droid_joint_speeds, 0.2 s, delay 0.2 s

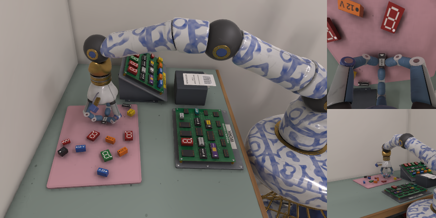R joints -1 61 -16 49 14 72 24, 683 -57 10, -1 0 -100, 82 -58 -1, 19, tips 0 -16 133, 14 10 131, -17 10 132. Torso joints 483. Base. Camera 525 597 594, -3 -78 -63, -100 0 6

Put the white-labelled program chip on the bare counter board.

[0.01, -0.10, -0.01, -0.09, -0.02, 0.18, 0.01, 0.97, 0.000, 0.000, 0.000, 0.000, 0.000, 0.000, 0.000, 0.000, 0.000, 0.000, 0.000, 0.000, 0.00]
